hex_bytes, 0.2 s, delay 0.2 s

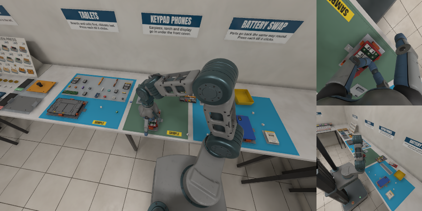R -55 641 367, -1 100 1, -99 -1 15, 0, tips 0 -7 157, 98 0 156, 0 8 158, -108 0 151. Base. Camera 693, 0 81 59, 100 0 0

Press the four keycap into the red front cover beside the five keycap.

7FD7F57B2800800800FFF8007B483284E8007CC80086384D7C48007DD800800800
